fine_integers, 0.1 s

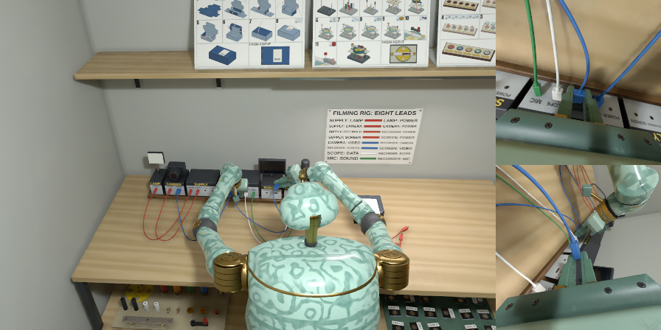R 688 73 164, 29 83 -48, 16 45 88, 11. L 752 254 59, 43 -7 -90, 11 99 -3, 19. Base. Camera -759 127 1262, 82 4 -57, 2 -100 -4
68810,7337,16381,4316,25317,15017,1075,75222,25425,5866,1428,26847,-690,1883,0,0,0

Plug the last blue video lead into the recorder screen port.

68854,7392,16330,4322,25327,15009,0,75413,25478,5876,1240,26783,-790,17,0,5,3
